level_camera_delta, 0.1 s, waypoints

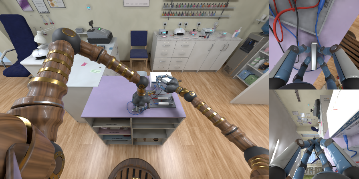R 210 536 645, -69 -1 72, -52 70 -49, 5, tips 0 -12 179, 13 0 179, 1 13 179, -12 0 180. L 46 678 437, 0 100 0, 91 0 -41, 38, tips 0 29 179, 29 0 180, 1 -29 180, -29 0 179. Base. Camera 700, 0 72 69, 100 0 0

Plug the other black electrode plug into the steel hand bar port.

R500500500500501500495t500508496i490500495m499488493r512500493 L500500500500500500462t500482491i473501485m499527485r526500486 B500500500
